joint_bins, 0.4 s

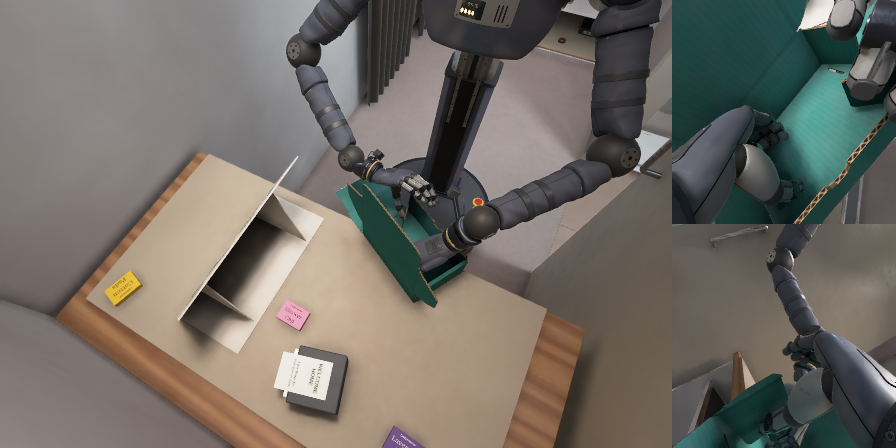R joints 28 39 -75 87 -1 35 8, 427 0 908, 48 71 -52, -25 67 70, 89, tips 15 -6 124, 21 98 125, 4 98 125, -13 98 122, -28 99 105. L joints 38 25 -61 79 53 -46 -13, 544 54 849, 1 0 -100, -60 80 -1, 56, tips 15 -12 124, 21 -81 125, 4 -84 125, -12 -85 122, -27 -87 109. Torso joints 828. Base. Camera 946 64 1782, -40 -24 -89, -41 91 -7

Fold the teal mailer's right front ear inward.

128 125 128 127 127 126 128 233 128 129 128 128 128 128 128 128 128 128 128 128 128 128 128 128 128 128 128 128 128 128 155 128 128 128 128 128 128 128 128 128 128 128 128 128 128 128 128 128 128 128
